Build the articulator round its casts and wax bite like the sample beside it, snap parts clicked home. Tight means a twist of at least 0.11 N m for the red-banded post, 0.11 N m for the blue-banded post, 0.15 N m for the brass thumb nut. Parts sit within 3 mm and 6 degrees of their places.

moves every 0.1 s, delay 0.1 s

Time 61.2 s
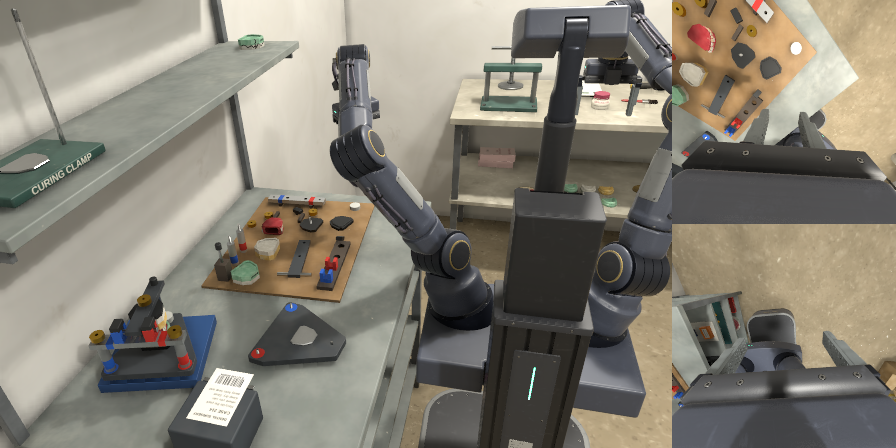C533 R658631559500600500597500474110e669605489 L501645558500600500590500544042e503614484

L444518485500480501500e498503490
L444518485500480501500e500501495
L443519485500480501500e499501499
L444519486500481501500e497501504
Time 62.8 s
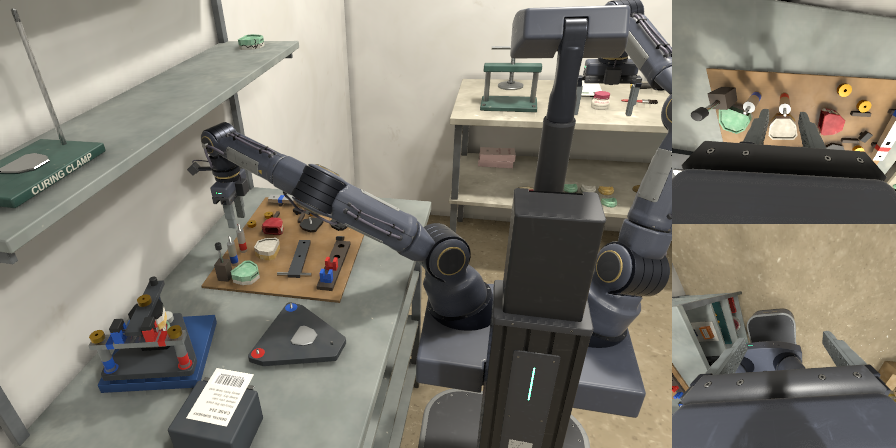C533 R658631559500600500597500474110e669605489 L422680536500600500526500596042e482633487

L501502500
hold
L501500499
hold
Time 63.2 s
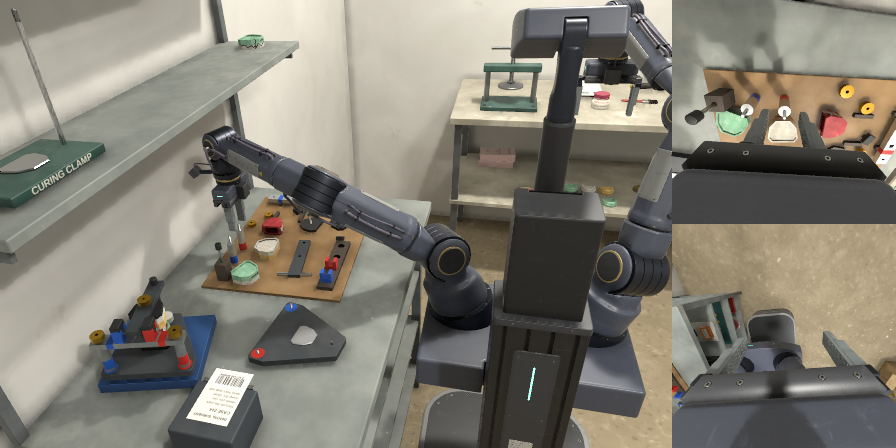C533 R658631559500600500597500474110e669605489 L422682536500600500527500596042e482634486

hold
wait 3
L501498499
hold
L501498499
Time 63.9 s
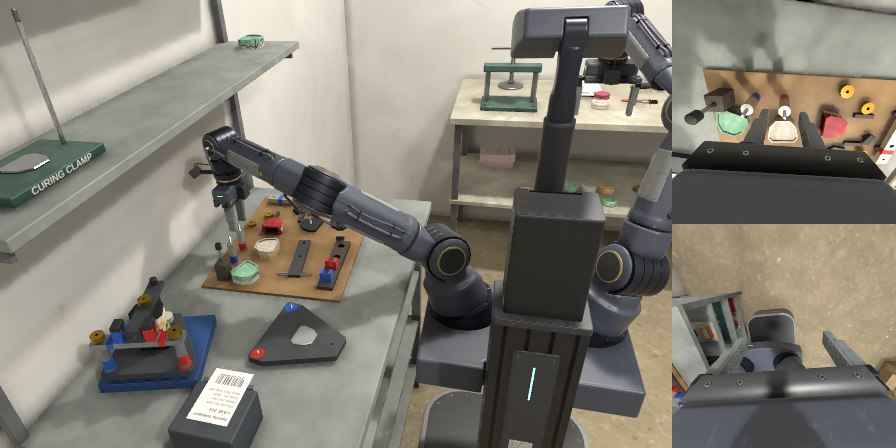C533 R658631559500600500597500474110e669605489 L422682536500600500527500596042e482634486

hold
hold
L501509499500500500490
L501520499
L501523499
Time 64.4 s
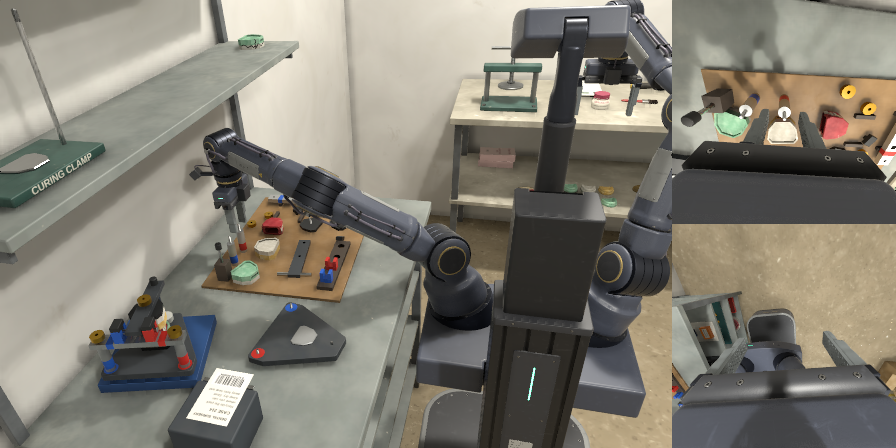C533 R658631559500600500597500474110e669605489 L422685536500600500527500596040e482634486

L501519499
L501511499
L501505499
hold
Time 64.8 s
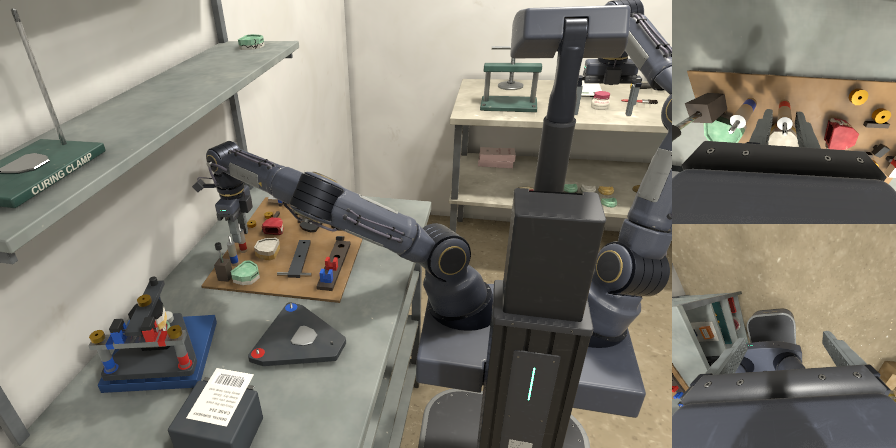C533 R658631559500600500597500474110e669605489 L422692536500600500527500596032e480636484

hold
L501499500500500500478
hold
hold
hold
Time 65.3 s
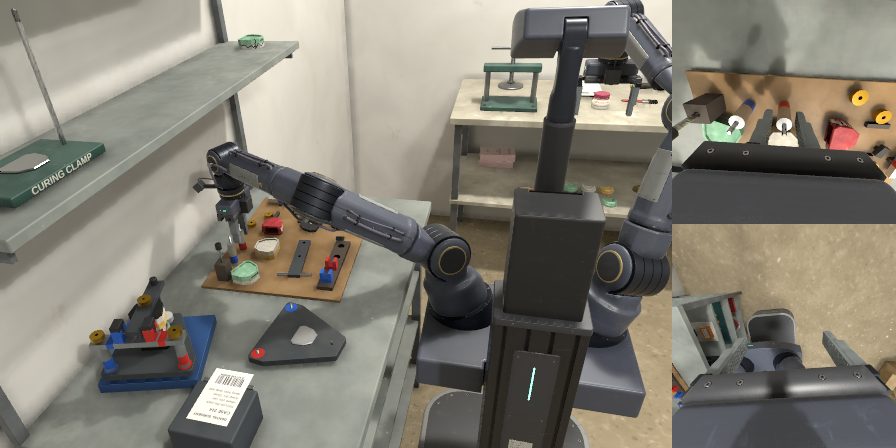C533 R658631559500600500597500474110e669605489 L422692536500600500527500596032e480636483

hold
hold
L501498499
L501494499
L501489499
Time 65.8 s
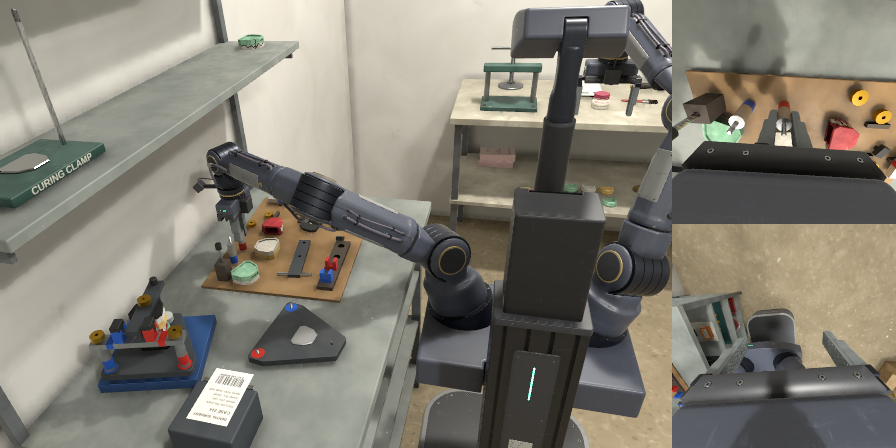C533 R658631559500600500597500474110e669605489 L422692536500600500527500596019e480636483

L500485499
L500483499
L501488499
hold
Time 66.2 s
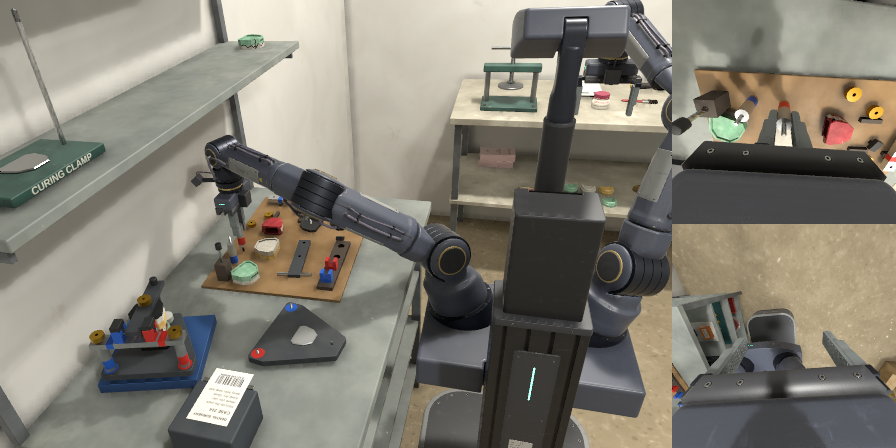C533 R658631559500600500597500474110e669605489 L422687536500600500527500596019e481635485

hold
hold
L505491491500494500500
L510483481500487500500
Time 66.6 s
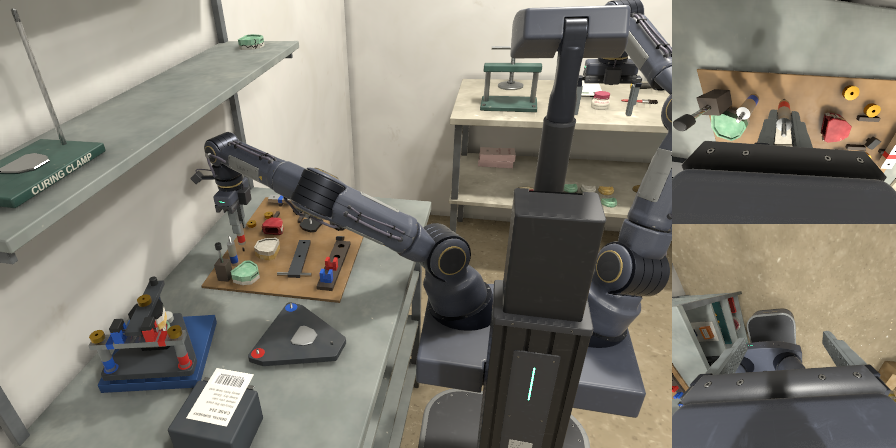C533 R658631559500600500597500474110e669605489 L422686535500600500526500597019e481634485

L516482470500478500500
L520487462500471500500
L520490458500467500500
L518492460500465500500
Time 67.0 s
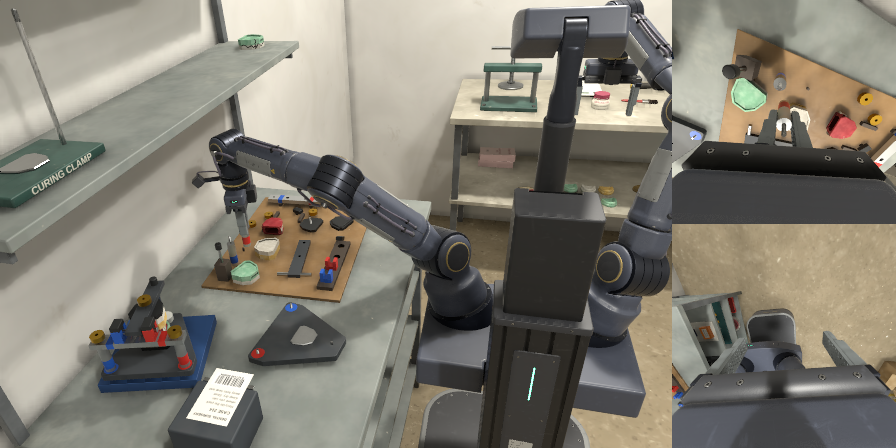C533 R658631559500600500597500474110e669605489 L430679522500600500490500599019e491625477

L516494461500464499500
L514495464500465499500
L512495465500465500500
L511495466500464500500e525486499
